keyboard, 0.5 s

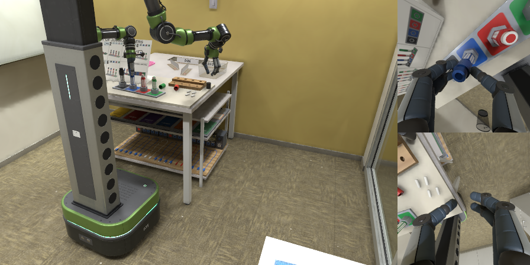R 78 500 1768, 0 100 0, 75 0 -67, 24, tips 0 -21 145, 12 20 147, -12 20 147. L -409 553 1928, -7 97 24, 26 25 -93, 22, tips 0 20 145, 12 -20 146, -12 -19 147. Base. Camera 1437, 1 45 89, 100 -2 0

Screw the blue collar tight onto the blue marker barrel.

R> x1 L> a4 f1 w2 e56 x15
